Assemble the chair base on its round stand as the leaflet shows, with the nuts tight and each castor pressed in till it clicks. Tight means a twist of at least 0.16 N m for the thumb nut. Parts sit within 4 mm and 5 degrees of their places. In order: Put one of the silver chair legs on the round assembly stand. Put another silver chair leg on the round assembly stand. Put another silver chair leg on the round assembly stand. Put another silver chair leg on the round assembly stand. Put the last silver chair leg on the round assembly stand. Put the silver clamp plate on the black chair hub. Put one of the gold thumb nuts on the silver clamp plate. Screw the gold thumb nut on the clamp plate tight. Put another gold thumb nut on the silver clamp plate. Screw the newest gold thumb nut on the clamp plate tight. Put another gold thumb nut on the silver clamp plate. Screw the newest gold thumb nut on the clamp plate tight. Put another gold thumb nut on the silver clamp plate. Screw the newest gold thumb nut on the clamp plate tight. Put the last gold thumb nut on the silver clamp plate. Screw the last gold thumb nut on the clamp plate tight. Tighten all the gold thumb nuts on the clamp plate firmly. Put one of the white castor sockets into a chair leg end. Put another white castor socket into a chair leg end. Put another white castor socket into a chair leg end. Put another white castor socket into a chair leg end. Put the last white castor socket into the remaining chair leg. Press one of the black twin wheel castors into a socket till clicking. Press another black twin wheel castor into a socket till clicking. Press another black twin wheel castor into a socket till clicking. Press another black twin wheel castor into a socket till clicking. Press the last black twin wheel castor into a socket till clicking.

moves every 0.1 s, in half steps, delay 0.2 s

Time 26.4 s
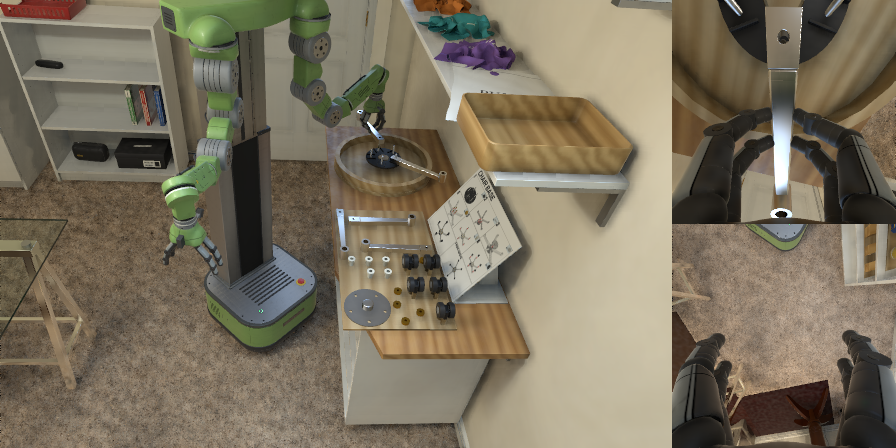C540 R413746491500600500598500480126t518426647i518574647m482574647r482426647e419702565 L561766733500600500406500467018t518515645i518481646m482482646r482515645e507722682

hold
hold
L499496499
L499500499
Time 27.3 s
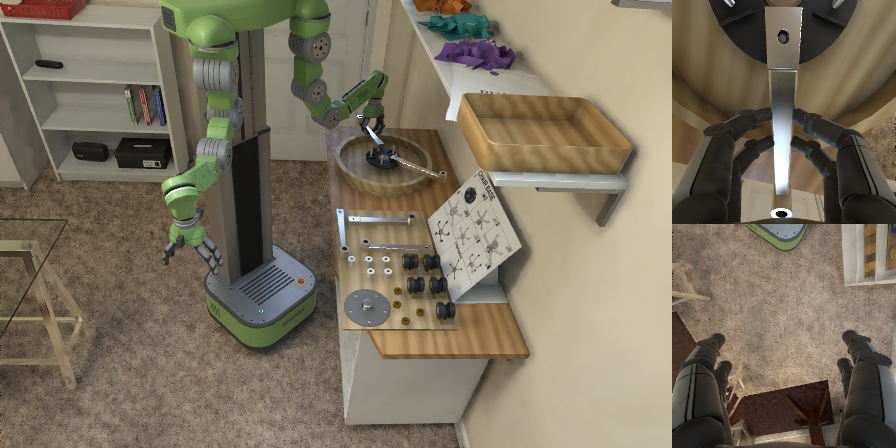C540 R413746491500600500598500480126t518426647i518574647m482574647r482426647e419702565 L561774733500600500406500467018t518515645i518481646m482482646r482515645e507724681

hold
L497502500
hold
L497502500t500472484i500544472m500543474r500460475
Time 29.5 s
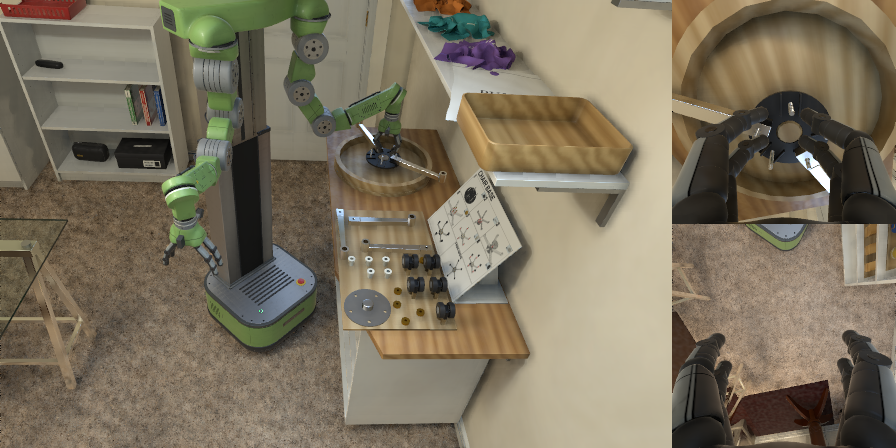C540 R413746491500600500598500480126t518426647i518574647m482574647r482426647e419702565 L574763679500600501407500538035t518525646i518474646m482474647r482526647e502723665

L493500376497550500500
L489500377499552499500
L483500377499552499500
L479500379497550500500
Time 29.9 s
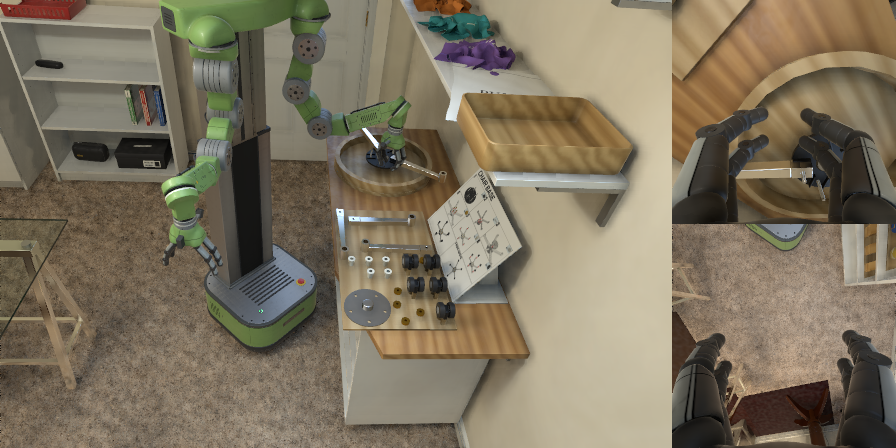C540 R413746491500600500598500480126t518426647i518574647m482574647r482426647e419702565 L574763652500600501428500569035t518525646i518474646m482474647r482526647e501723661

L472500380499550501500
L466500380499550501500
L462500384497548500500
L461506392497544500500
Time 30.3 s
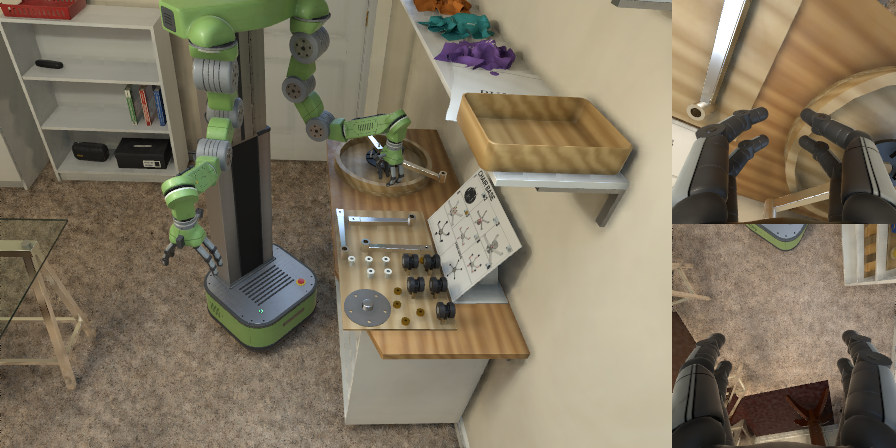C540 R413746491500600500598500480126t518426647i518574647m482574647r482426647e419702565 L569763625500600502459499591035t518525646i518474646m482474647r482526647e502723655

L464522403497538500500
L471538421496532501500
L482548452496520501500
L491548480497510500500
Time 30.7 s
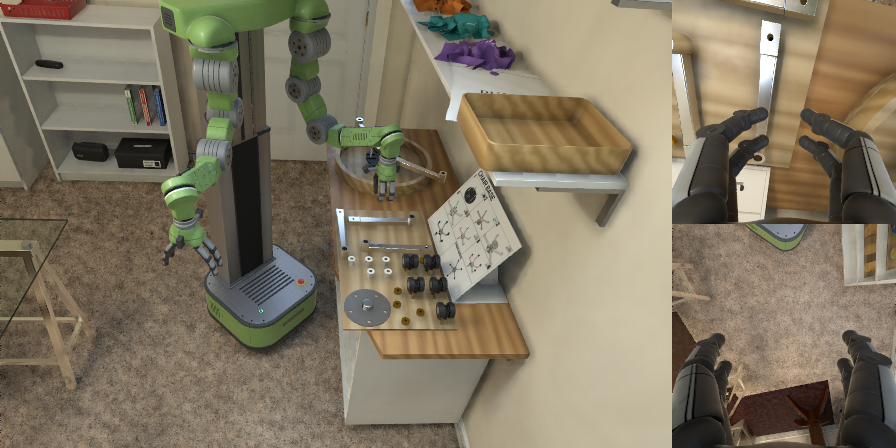C540 R413746491500600500598500480126t518426647i518574647m482574647r482426647e419702565 L560768600500600501491499600035t518526646i518474646m482474647r482526647e504724649

L496530496
L499510501
hold
hold
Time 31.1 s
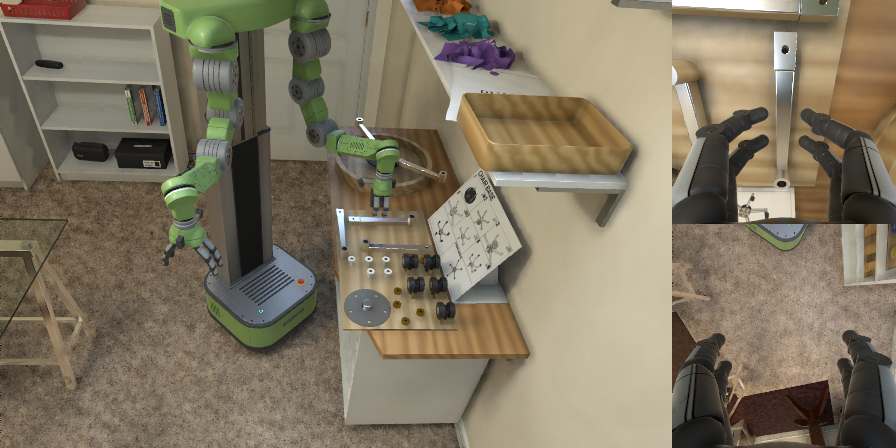C540 R413746491500600500598500480126t518426647i518574647m482574647r482426647e419702565 L559775598500600500496500600035t518526646i518474646m482474647r482526647e503725649

hold
hold
hold
L501500504
hold
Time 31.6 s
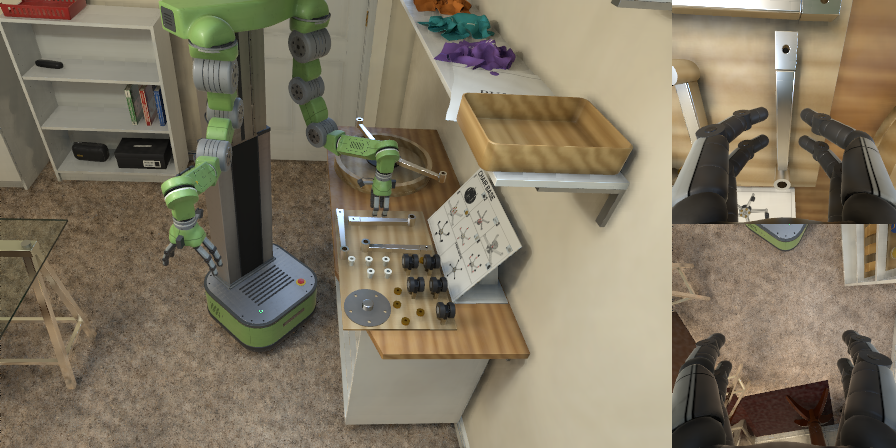C540 R413746491500600500598500480126t518426647i518574647m482574647r482426647e419702565 L559775598500600500496500600035t518526646i518474646m482474647r482526647e503725649

hold
hold
L499518501t500499500i500502500m500503499r500496499
L497538503t500493498i500510497m500511497r500488496
L499546504t500498500i500503499m500504499r500496499
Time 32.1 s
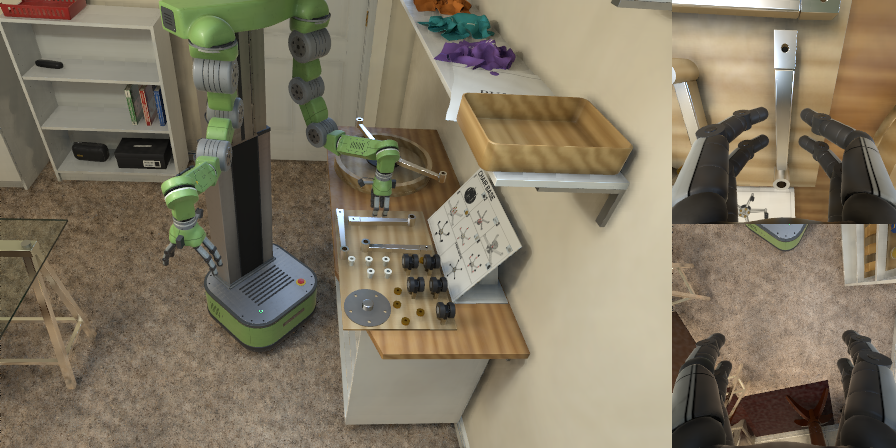C540 R413746491500600500598500480126t518426647i518574647m482574647r482426647e419702565 L560775598500600500496500600035t518525646i518474646m482474647r482526647e503725649

L500544503t500501501i500498501m500498501r500502501
L500538503i500495502
L499526501
L499514501
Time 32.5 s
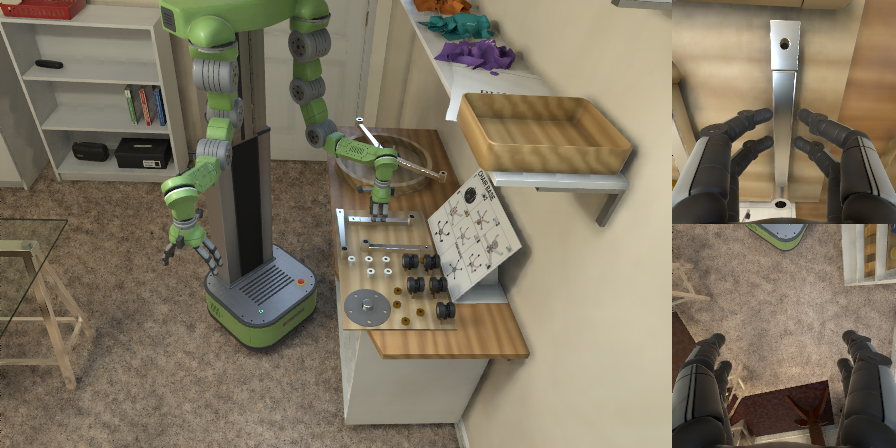C540 R413746491500600500598500480126t518426647i518574647m482574647r482426647e419702565 L559785598500600500496500600030t518523646i518477646m482478646r482522646e502727650

hold
hold
hold
Lt500495500i500505500m500506500r500495500
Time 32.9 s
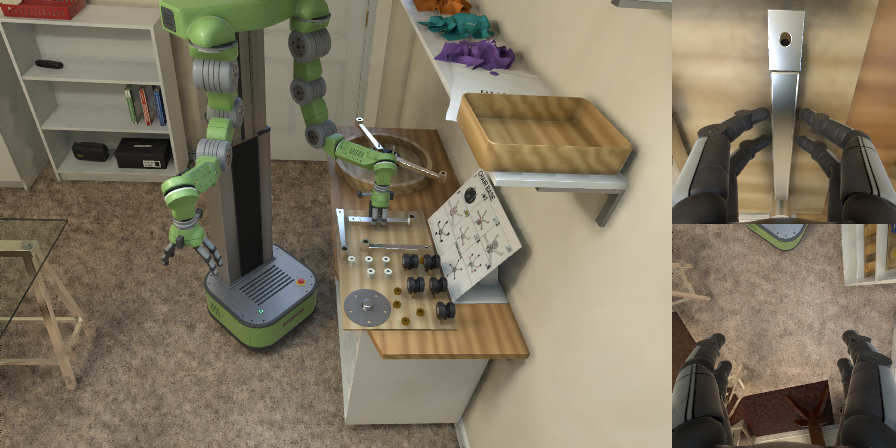C540 R413746491500600500598500480126t518426647i518574647m482574647r482426647e419702565 L559788598500600500496500600033t518524647i518476647m482476647r482524647e502727650

Lm500510500
Lt500495500i500505500m500505500r500495500
Lt500495500i500502500m500501500r500495500
Lt500499500m500502500r500497500
Lt500484493i500523490m500525489r500478490
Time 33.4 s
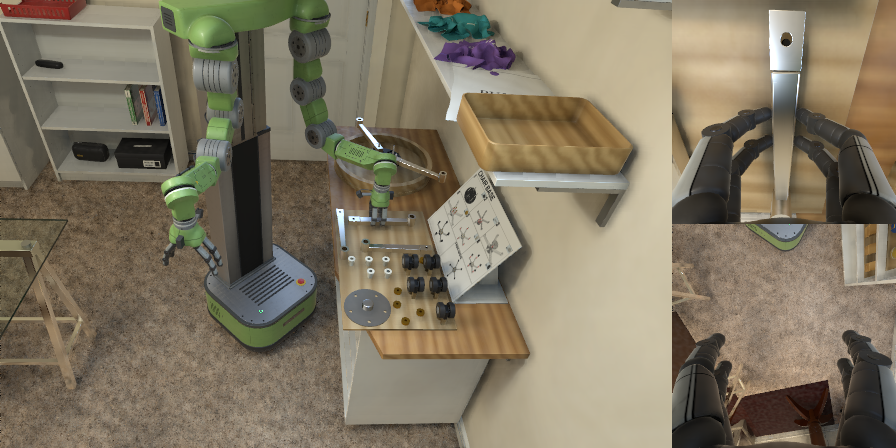C540 R413746491500600500598500480126t518426647i518574647m482574647r482426647e419702565 L559788598500600500496500600024t518520647i518480647m482480647r482519647e502727650

Lt500470483i500543474m500544472r500459474
Lt500462475i500551461m500552459r500450461
hold
L500496503500500500500t500463475i500551461m500552459r500451461
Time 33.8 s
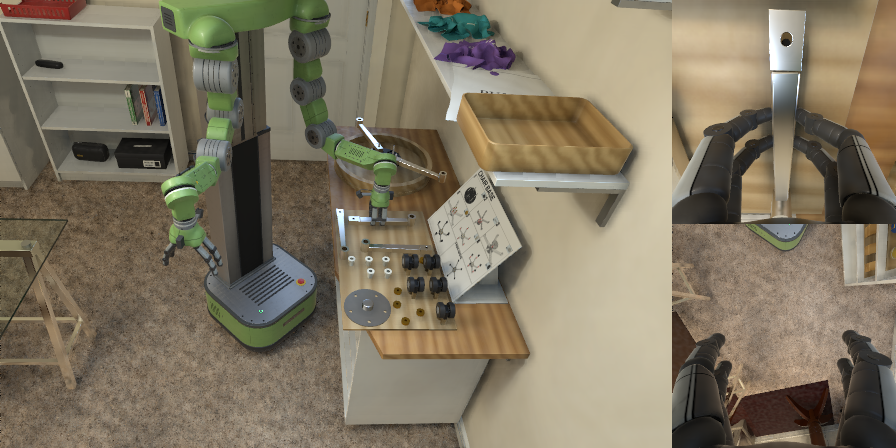C540 R413746491500600500598500480126t518426647i518574647m482574647r482426647e419702565 L559788598500600500496500600019t518517646i518482646m482483646r482516646e502727650

hold
Lt500463476
L499484501
L499462501
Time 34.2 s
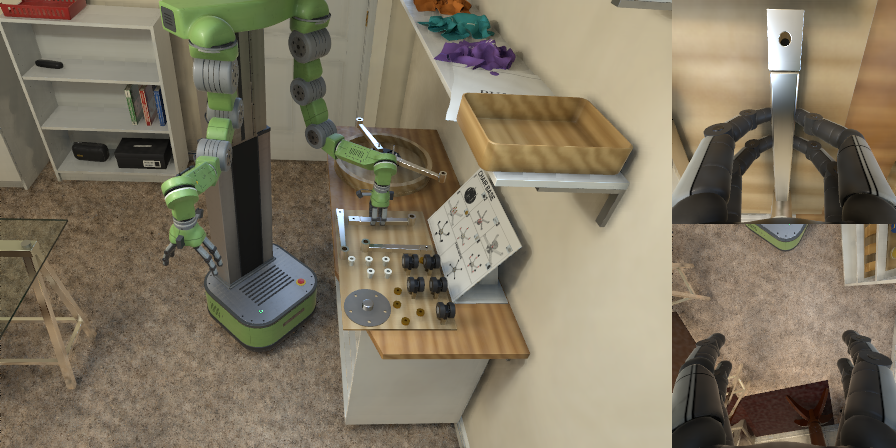C540 R413746491500600500598500480126t518426647i518574647m482574647r482426647e419702565 L559788598500600500496500600019t518516645i518482646m482483646r482516645e502727650

L506440514500498500500
L516424538500494500500
L529432568500488500500
L542456594500484500500
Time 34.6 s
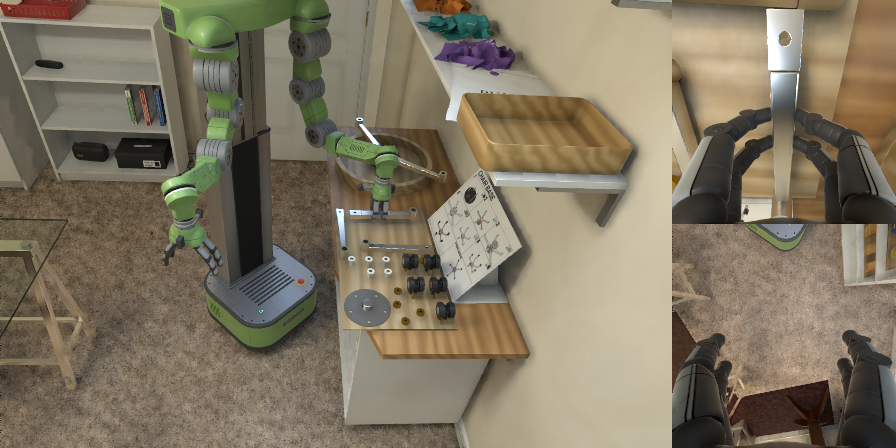C540 R413746491500600500598500480126t518426647i518574647m482574647r482426647e419702565 L561777602500600500494500600019t518516645i518482646m482483646r482516645e502726651

L549476613501480501500
L552480618503480500500
L551482617501480499500
L549482615501480499500
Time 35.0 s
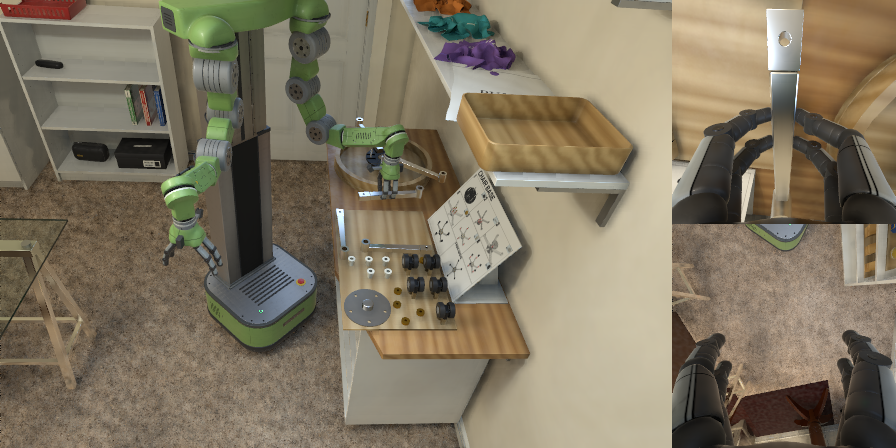C540 R413746491500600500598500480126t518426647i518574647m482574647r482426647e419702565 L572770627500600500479500598019t518516645i518482646m482483646r482516645e503725656

L549482615503480500500
L548480617503480500500
L548480617501480499500
L547482618501482499500
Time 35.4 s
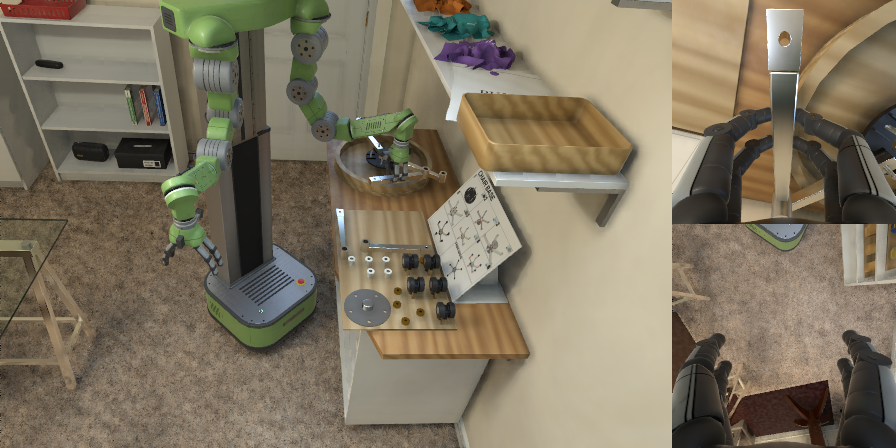C540 R413746491500600500598500480126t518426647i518574647m482574647r482426647e419702565 L583766652499600499465500594018t518516645i518482646m482483646r482516645e508723660

L545482620501482499500
L542482620501482499500
L538484621501484499500
L534484623501486499500
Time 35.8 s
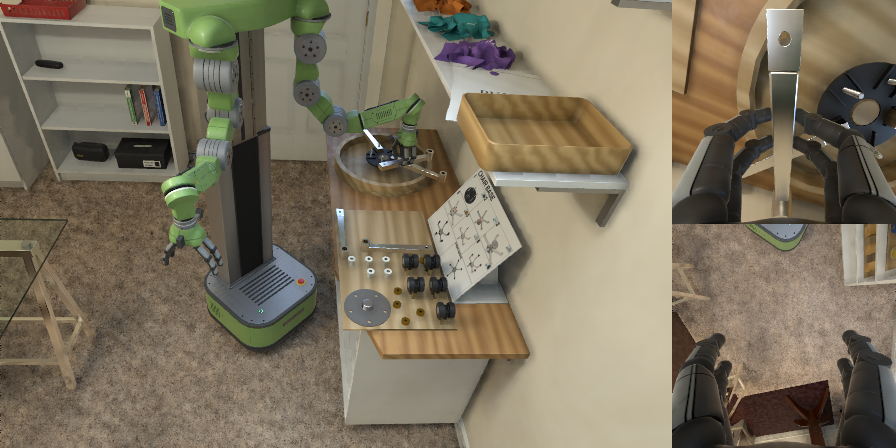C540 R413746491500600500598500480126t518426647i518574647m482574647r482426647e419702565 L591764674499600499454501589018t518516645i518482646m482483646r482516645e517720666

L531484623504486499500
L528482623504486499500
L523486620501486499500i500552460m500552458r500451462
L521490613501486499500
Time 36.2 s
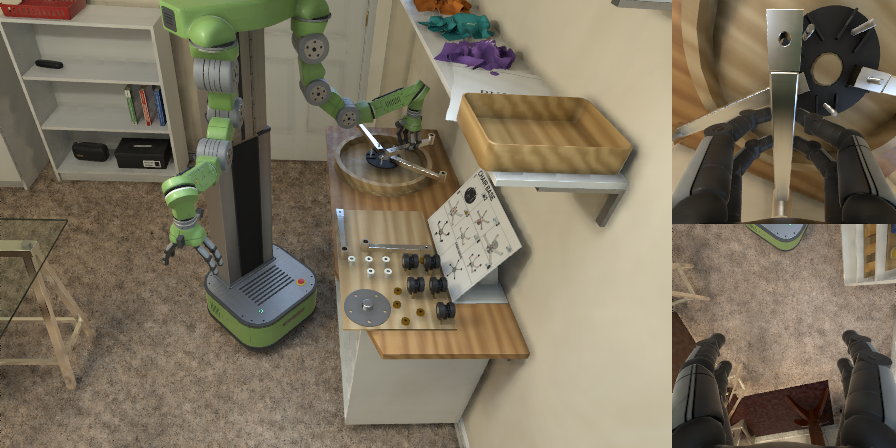C540 R413746491500600500598500480126t518426647i518574647m482574647r482426647e419702565 L598761700499600500445500583018t518516645i518482646m482483646r482516645e528715676

L517498592501490499500
L511510564503492497500
L505514535
L500506514
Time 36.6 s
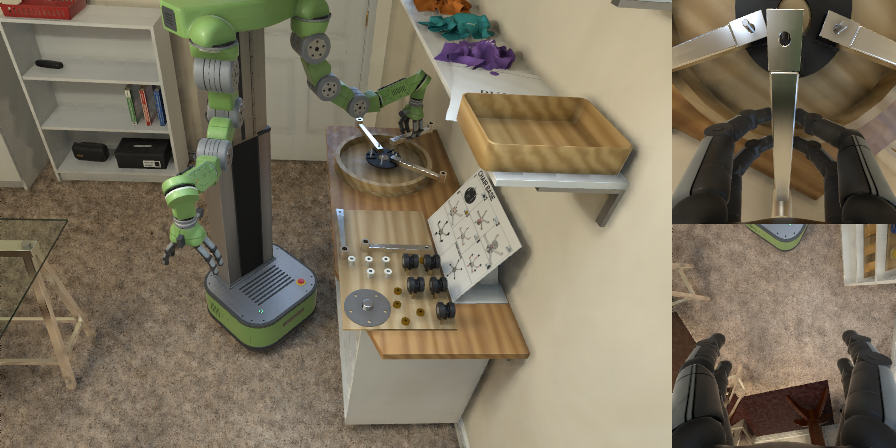C540 R413746492500600500598500480126t518426647i518574647m482574647r482426647e419702565 L602762720499600499438500579018t518516645i518482646m482483646r482516645e534710686

hold
hold
hold
hold
